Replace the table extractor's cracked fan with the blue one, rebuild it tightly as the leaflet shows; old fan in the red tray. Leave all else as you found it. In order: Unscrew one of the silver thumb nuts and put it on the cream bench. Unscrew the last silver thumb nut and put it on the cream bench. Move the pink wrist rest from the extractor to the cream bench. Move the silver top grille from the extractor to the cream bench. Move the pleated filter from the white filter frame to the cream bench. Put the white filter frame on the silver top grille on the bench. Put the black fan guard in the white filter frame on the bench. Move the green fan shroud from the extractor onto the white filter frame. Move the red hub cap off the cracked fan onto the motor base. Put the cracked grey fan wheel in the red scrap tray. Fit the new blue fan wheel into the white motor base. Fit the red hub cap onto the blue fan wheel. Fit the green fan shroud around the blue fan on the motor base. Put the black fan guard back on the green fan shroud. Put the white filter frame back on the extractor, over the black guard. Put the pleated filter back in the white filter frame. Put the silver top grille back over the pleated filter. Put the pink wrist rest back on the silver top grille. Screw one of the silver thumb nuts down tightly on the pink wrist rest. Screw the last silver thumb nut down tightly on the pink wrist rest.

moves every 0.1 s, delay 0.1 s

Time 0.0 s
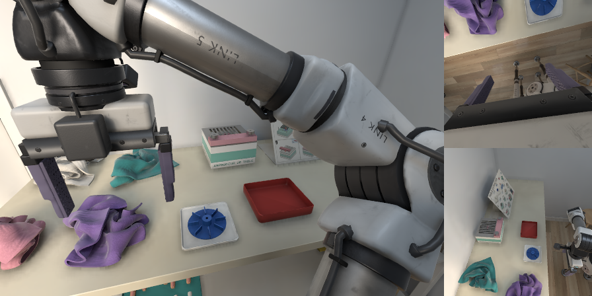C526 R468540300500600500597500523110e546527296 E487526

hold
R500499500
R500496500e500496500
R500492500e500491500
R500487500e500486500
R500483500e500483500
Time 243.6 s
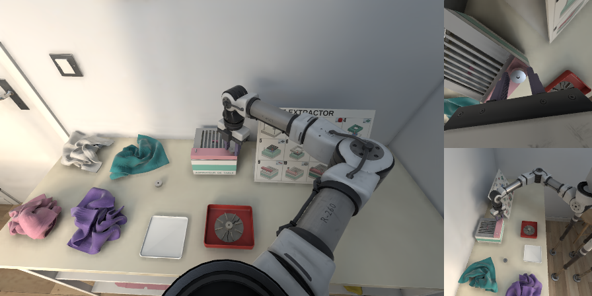C545 R511637385501600501580500440038e565572313 E502546

R500500500500444500500
R500500500500455500479
R500500500500473500500
hold
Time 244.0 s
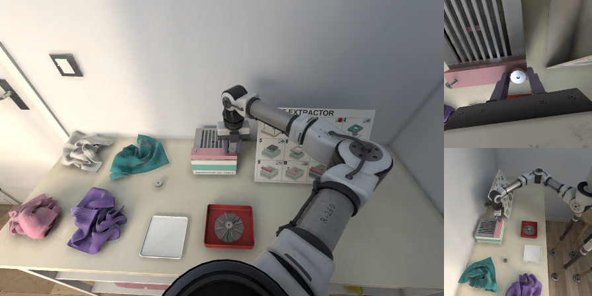C545 R511636385501600501599499514038e565573313 E502546

hold
R500500500500500500500
hold
R500500500500503500490
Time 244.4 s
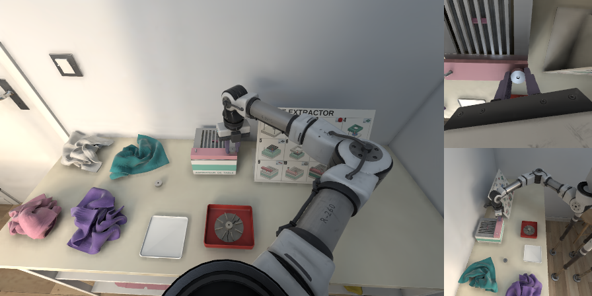C545 R511636386501600501597499523027e565573313 E502546

R500500500500516500500
R500500500500533500500
R500500500500548500500
R500500500500558500500e500500500
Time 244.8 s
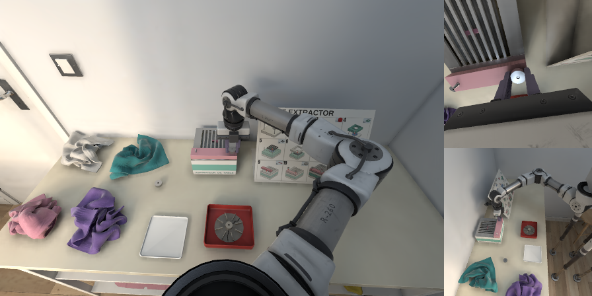C545 R511636386501600501598500483027e565572313 E502546

R500500500500562500500
R500500500499563500500
R500500500499563500500
R499500500500563500500
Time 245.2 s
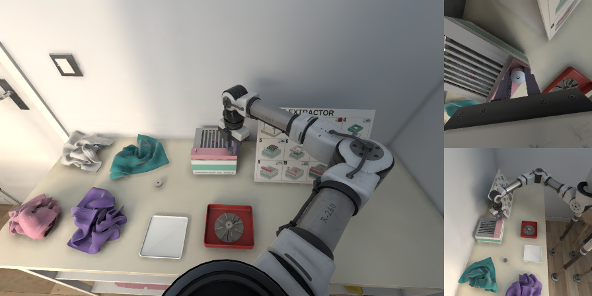C545 R512636386500600501559500419027e565572313 E502546

R499500500500563500500e500500500
R499500500500563500500
R499500500500564500500
R499500501499564500500
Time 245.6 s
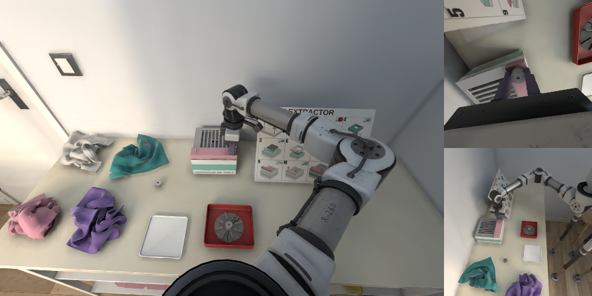C545 R512636385500600501474501403027e565571313 E502546

R499500501499563500500
R499500501500563500500e500500500
R499500501500563500500
R500500501500563500500
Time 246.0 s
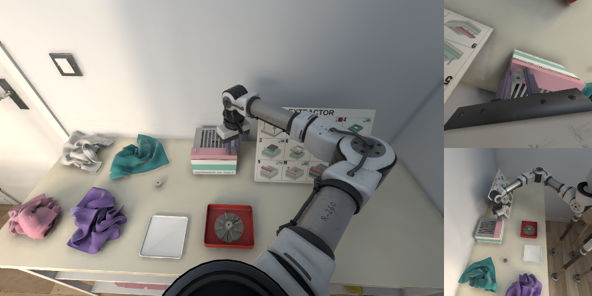C545 R511636385500600501409501459027e565570313 E502546

R500500501500563500500
R500500501500564500500
R500500501499564500500
R500500501499564500500
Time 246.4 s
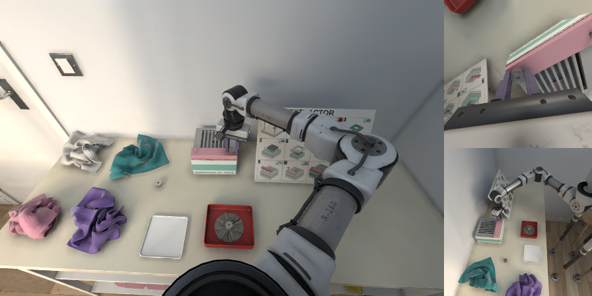C545 R511636385500600501416500555027e565568313 E502546

R500500501499564499500
R501501501499563499500e499499501
R501500501499556499500
R501500501500546500500
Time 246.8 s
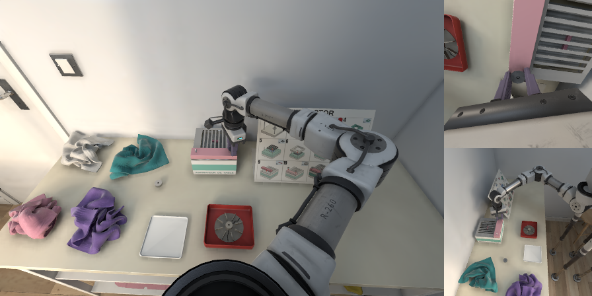C545 R511637385500600500476500597027e565568313 E502546

R501500500500529500500
R500500500500513500490
R500500500500504500490
R500500500500502500490
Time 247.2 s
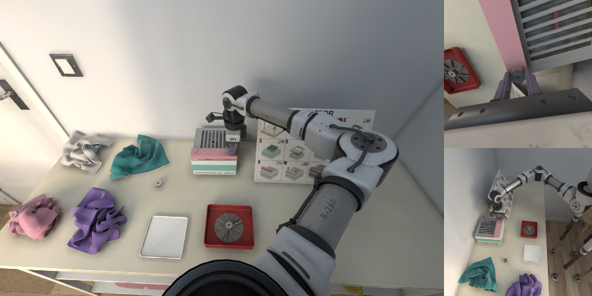C545 R511637385500600500508499600028e565567313 E502546

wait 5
R500500500500501500510
hold
hold
hold
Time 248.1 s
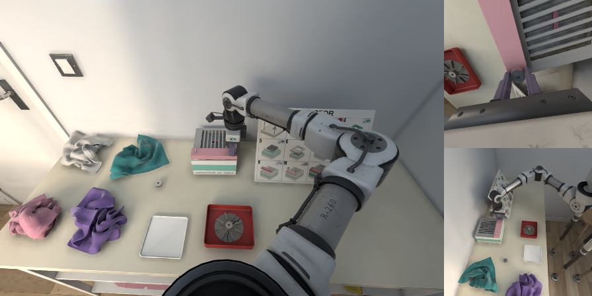C545 R511637385500600501509499600028e565567313 E502546

hold
hold
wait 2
R500495500
R500490500
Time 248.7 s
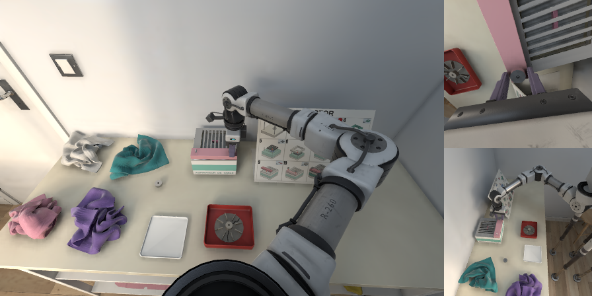C545 R511637385500600501509499600038e565567313 E502546

R500484500
R499481500500499500500
R493480499500492500500
R485482497500483500500
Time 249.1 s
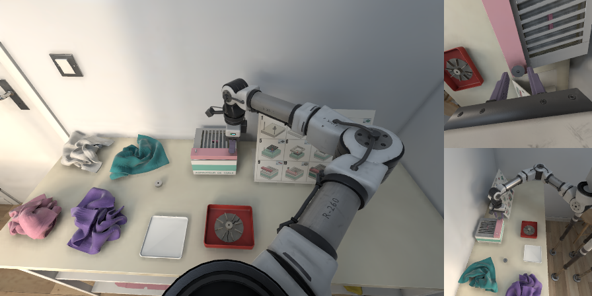C545 R511630385500600501508499600038e565564313 E502546

R470488493500473500500
R458494490500466500500
R449501487500461500500
R447506487500459500500
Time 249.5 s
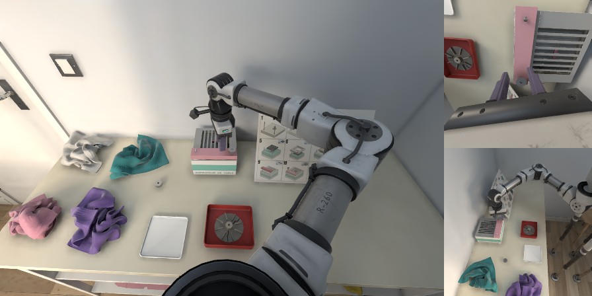C545 R495626382500600501462499592038e559562318 E502546

R447512487499459500500
R448516488499459500500
R449520488500459500500
R450522487500459501500
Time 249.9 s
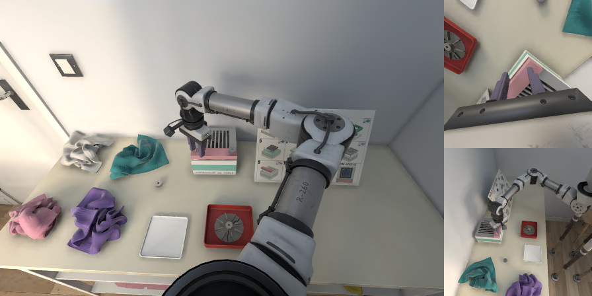C545 R476631377501600500421501562038e550565325 E502546

R452525488500459501500
R454528489500459501500
R455532489500458501500
R456533489500459501500
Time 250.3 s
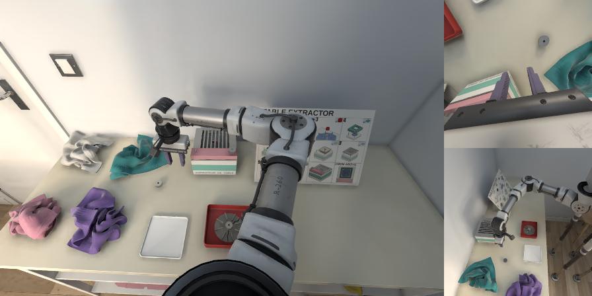C545 R456642373501600500400501508038e538571332 E502546

R458534489500462501500
R461533490501467501500
R472528493501479500500e475518506
R483521496e484515503
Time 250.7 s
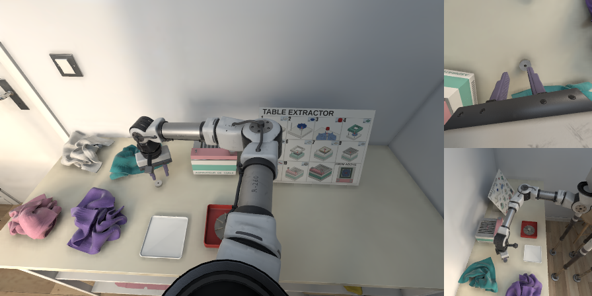C545 R440655369500600500409500458038e524579337 E502546

R493512498500499500500
hold
hold
hold
R500504501
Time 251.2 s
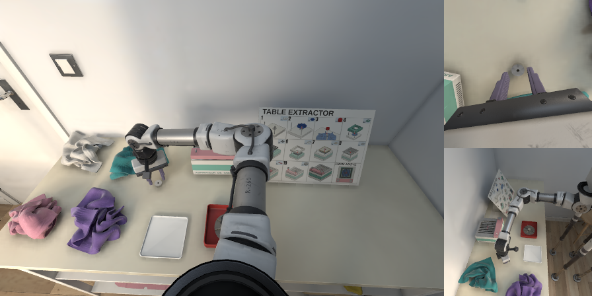C545 R437660368501600500411501455038e519583338 E502546

R500509501
R500515500
R500518500500500501500
R500513500
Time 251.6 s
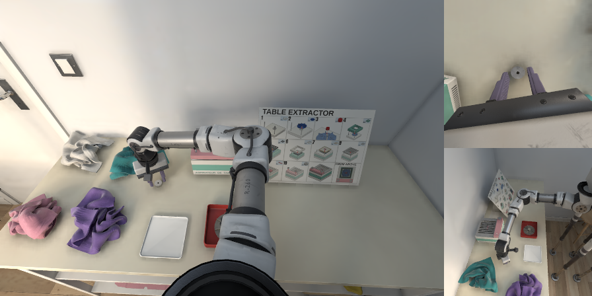C545 R437665368500600500411500455038e519586338 E502546

hold
hold
R500500499500500500479
R500500500
hold
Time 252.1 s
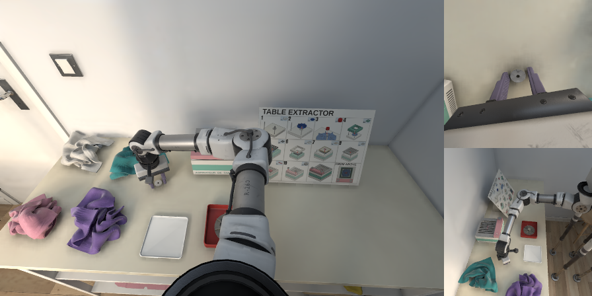C545 R437666368500600500411500455038e519586338 E502546

hold
hold
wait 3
R500494500
R501488500500497500500
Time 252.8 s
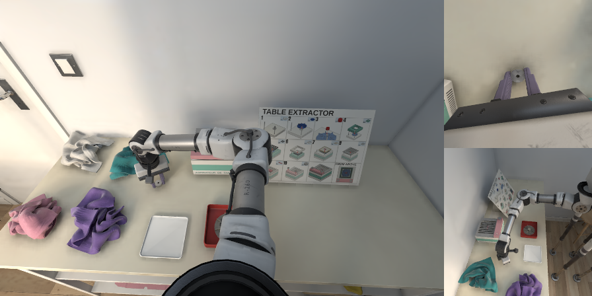C545 R437666368500600500411500455027e519586338 E502546

R505478502500481500500
R511470505500463500500
R518466509500451500500
R522468511500447500500
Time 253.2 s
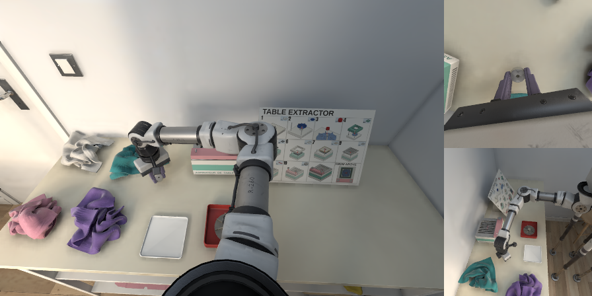C545 R441655370500600500438500422027e523579337 E502546

R526470512500446500500
R528472513500445500500
R529472514500445500500
R529473513500445500500
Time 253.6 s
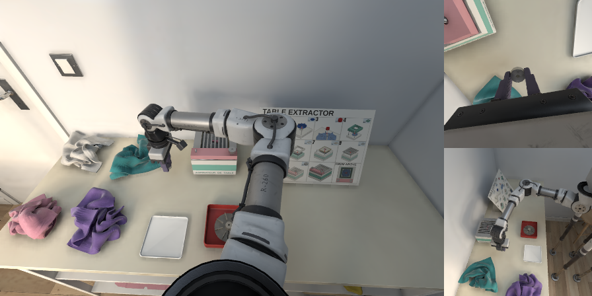C545 R450644374500600501500501400027e530574336 E502546

R528472514500446501500
R528473513500445500500
R528472514500445500500
R529473514500446500500
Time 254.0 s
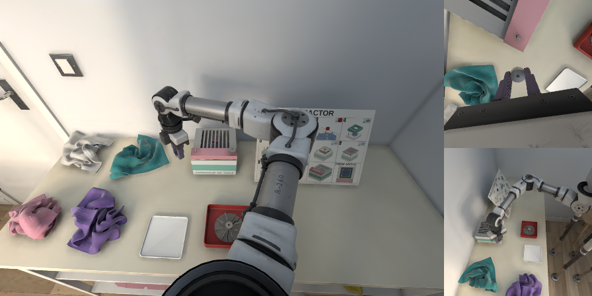C545 R463631380500600501576500436027e539567331 E502546

R528475513500449500500
R527478512500455500500
R521487510500472499500
R516495508500489499500
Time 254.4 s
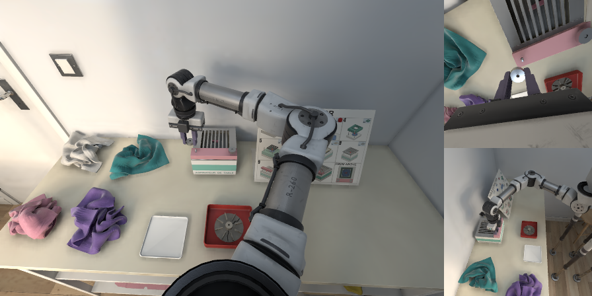C545 R473623385500600500599500487027e544565329 E502546

R508501504
hold
R500500500500500500500
R500500500
R500502500
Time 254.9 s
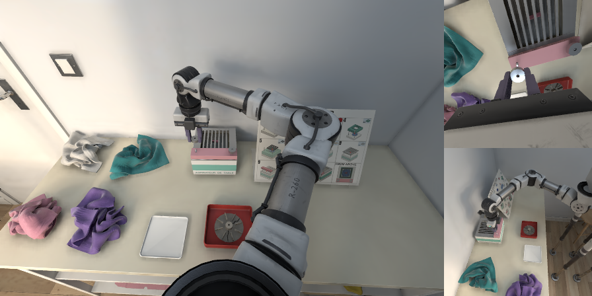C545 R476622386501600501600499492027e545565328 E502546

R500510500
R499518499
R498522499
R498522499
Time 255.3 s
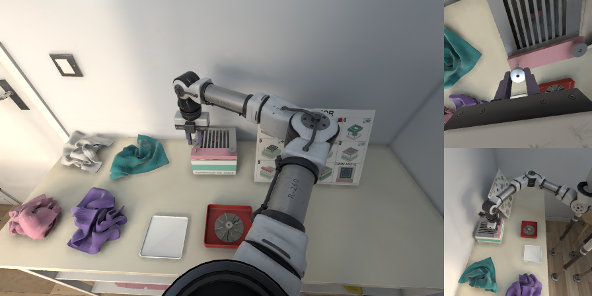C545 R476629386501600500600499491027e545567328 E502546

R499518499e500513501
R500512500
R500508500500500501500
R500507500
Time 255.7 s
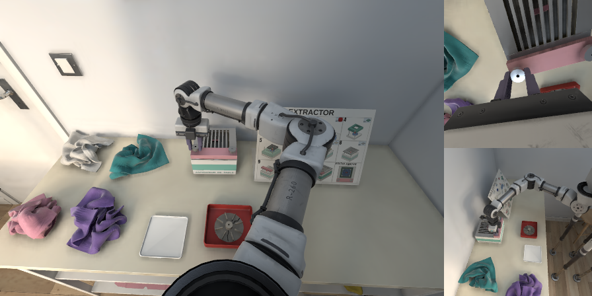C545 R476633386501600500600499491027e545571328 E502546

R500506500
hold
hold
R500502500500513500500
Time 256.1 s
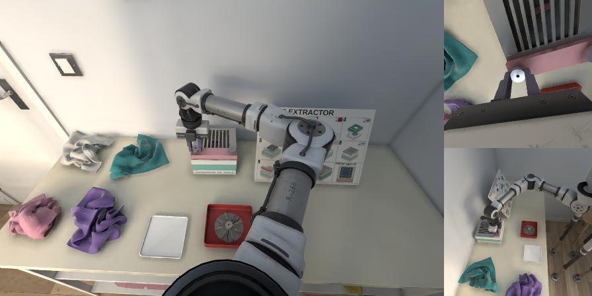C545 R476635386500600500600500491027e545572329 E502546

R500502500500528500500
R500502500500545500500
R500502500500556500500
R500502500500562500500
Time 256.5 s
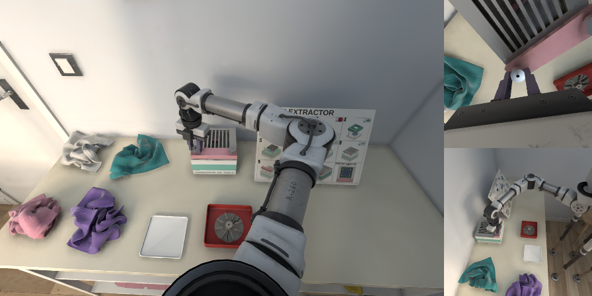C545 R476635386500600501586500449027e545571328 E502546

R500502500500564500500
R501502500499564500500
R501502500499564500500
R501502500499564499500e500500500
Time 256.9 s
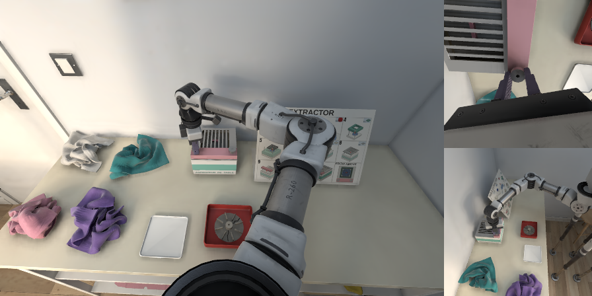C545 R476635386500600501515501401027e545570328 E502546

R501502499499564499500
R501502499499563500500
R501502499499563500500
R501502498499564500500
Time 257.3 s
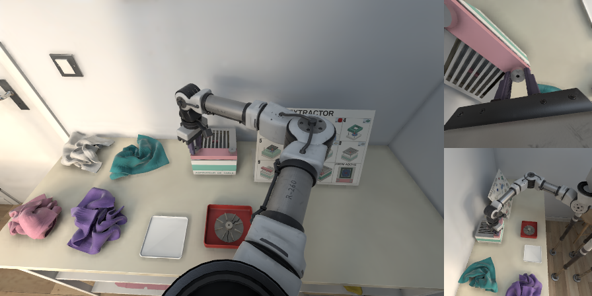C545 R476636386500600501433501425027e545569328 E502546

R501502498499564500500
R500502498498564500500
R500501498498563500500
R500501498499563500500
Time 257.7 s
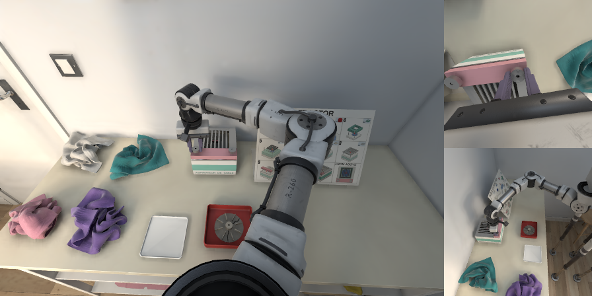C545 R476636386500600501400500505027e545567328 E502546

R500501498499563500500e500499500
R500502498499564500500
R499502498499564500500
R499502498499564500500
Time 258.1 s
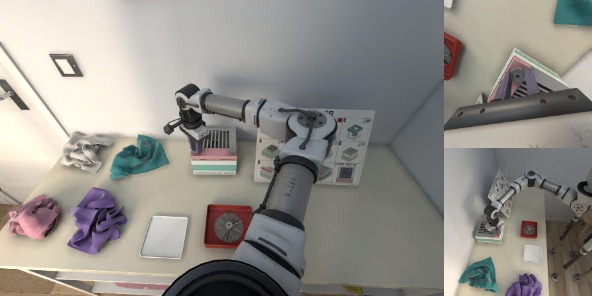C545 R476636386501600502440499580027e545566328 E502546

R499502498499562501500
R499502499499552501500
R499502499499540500511
R499502499499524500500
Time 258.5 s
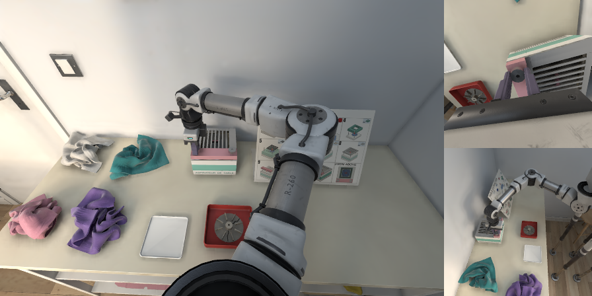C545 R476636386500600501515499599027e544564328 E502546

R499502499499511501500
hold
R499502499499501500500
hold
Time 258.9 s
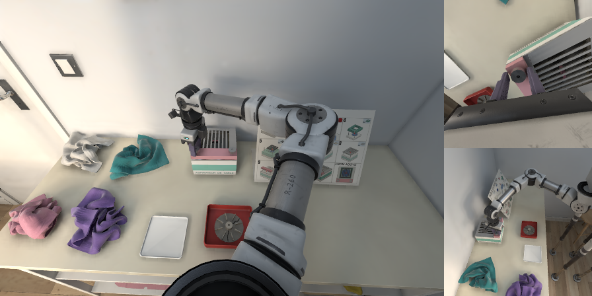C545 R476636386500600501530499595038e544563328 E502546

R500499500
hold
hold
hold
R500500500500483500500
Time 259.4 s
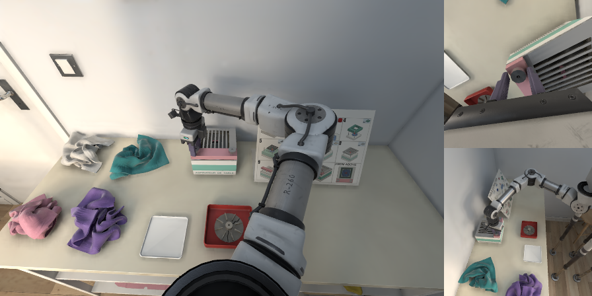C545 R476636386500600500530500595038e544563328 E502546

R500500500500465501500
R500500500500450501500
R500500500500442501500
R500500500501438500500
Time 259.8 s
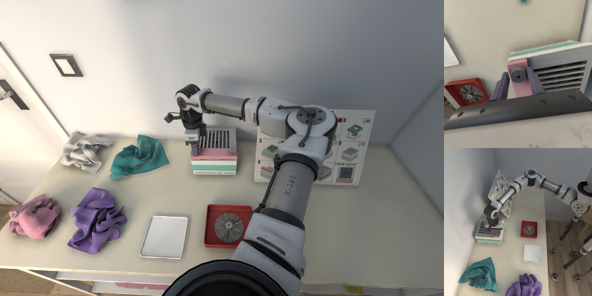C545 R476636386500600500489500599038e544564328 E502546

R500500500501437500500
R500500500500437500500
R499500500500437500500
R499500500500437501500
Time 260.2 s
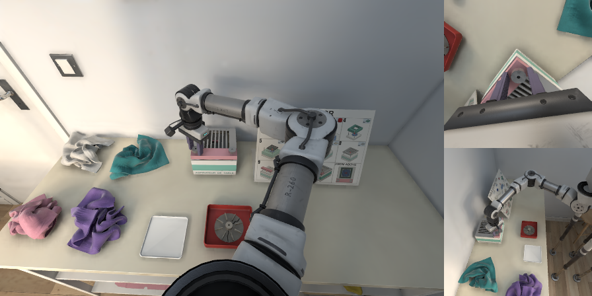C545 R476636386500600500417500555038e545566328 E502546

R500500500500436501500
R501500500500437500500
R500500500501437500500
R499500500501437501500e503508499
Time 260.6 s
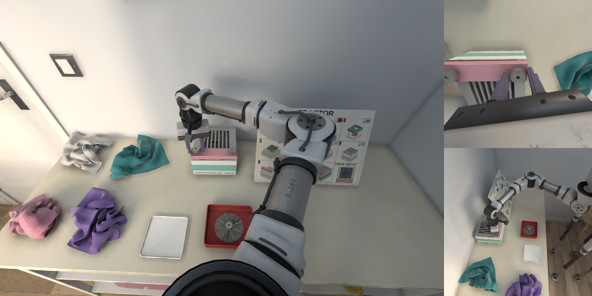C545 R476636386501600500408501460038e545568328 E502546

R500500500500437501500
R500500500500437500500
R500500500500437500500
R500500500500436500500
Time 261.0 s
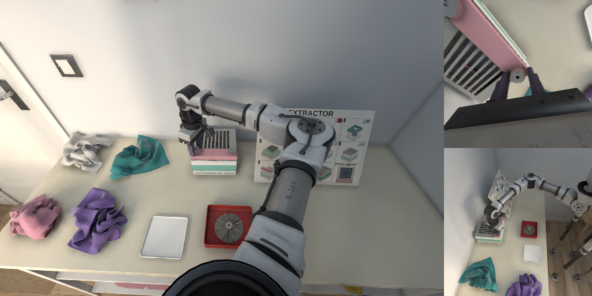C545 R476636386500600501463501407038e545570328 E502546

R500500500500436500500
R500500500500437501500
R500500500500437501500
R500500501500437500500
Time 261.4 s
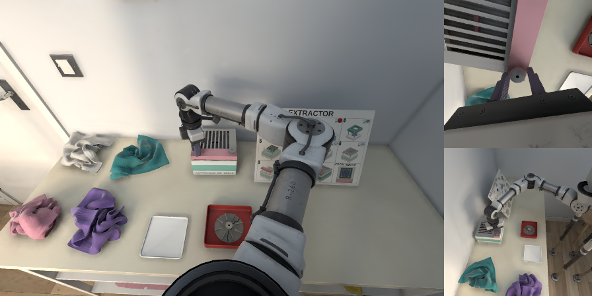C545 R476636386500600500550500413038e545571328 E502546

R500500500500437500500
R500500500500437500500
R500500500500438501500
R500500500500445500500
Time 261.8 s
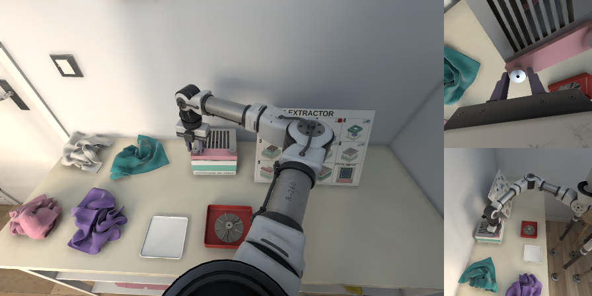C545 R476636386500600500600500495038e545572328 E502546

R500500500500455500479
R500500500500473500500
R500500500500489500500
hold
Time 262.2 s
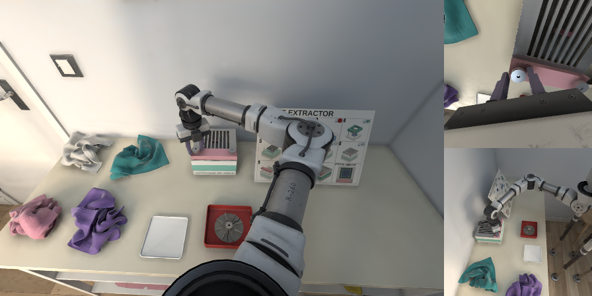C545 R476636386500600500589500545038e545572328 E502546

hold
hold
R500500500500503500490
R500500500500517500490e500503500
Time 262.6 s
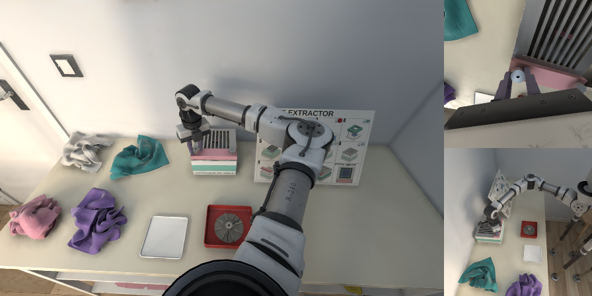C545 R476636386500600500589499546027e545572328 E502546

R500500500500533500500
R500500500500549500500
R500500500500558500500
R500500500500562500500
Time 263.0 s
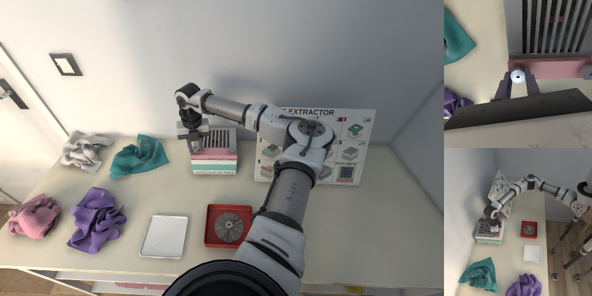C545 R476635386500600500600500507027e545572328 E502546

R500500500500563500500
R500500500500564500500
R500500500499563499500e500501500
R500500500499563499500
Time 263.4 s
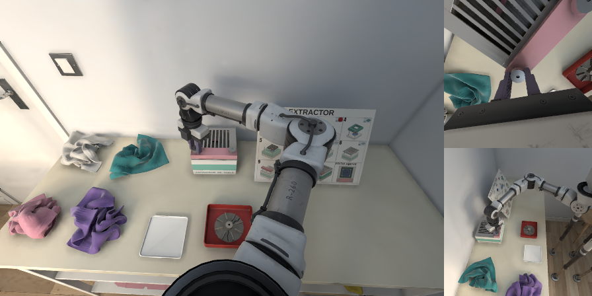C545 R476635386500600501569501428027e546570328 E502546

R500500499499563500500
R500500499499564500500
R500500499499564499500
R500501499499563499500
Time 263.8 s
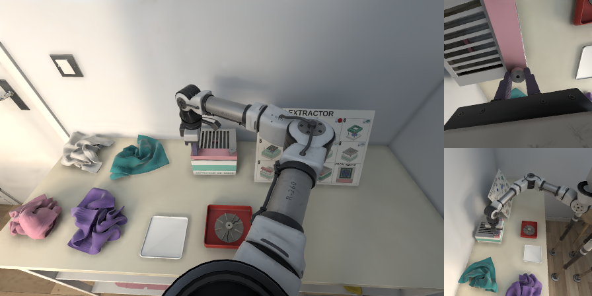C545 R476636386500600501487501401027e546571328 E502546

R500501499499563500500
R500501499499563500500
R500501499499563500500
R500501499499563500500
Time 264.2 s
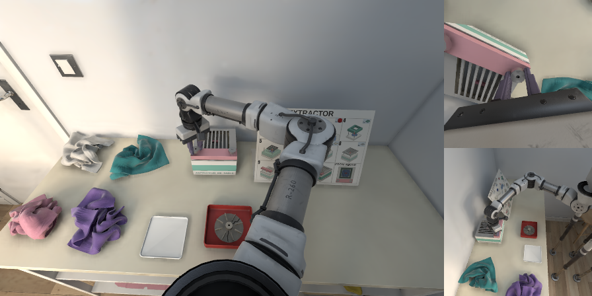C545 R476636386500600501415501448027e545569328 E502546

R500501499499563500500
R500501499499563500500
R500501499499564500500
R500501499499564500500e498499501
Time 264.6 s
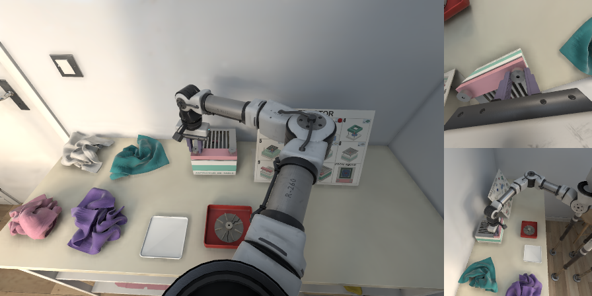C545 R476636386500600501406500533027e545567328 E502546

R500501499499563500500
R500501499499563500500
R500501499499562500500
R500501499499555500500
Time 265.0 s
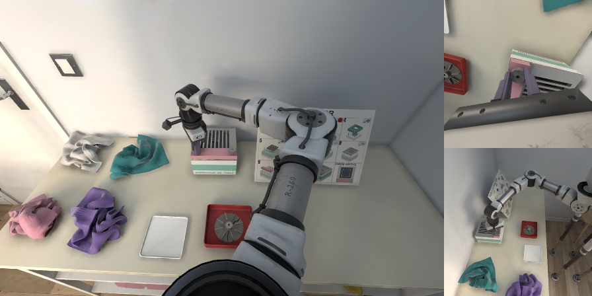C545 R476636386501600501477499597027e544564328 E502546

R500501499499545500511
R500501499499528500500
R500501499499513501500
hold
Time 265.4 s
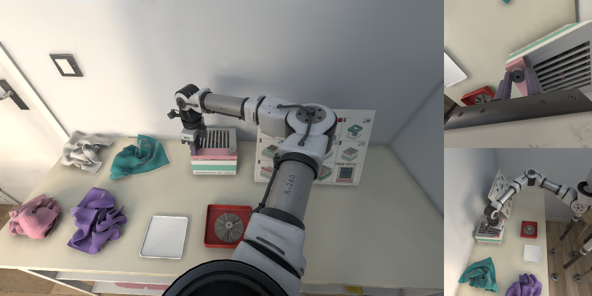C545 R476636386501600501529499596027e544563328 E502546

hold
hold
hold
hold
R499500500500483500500
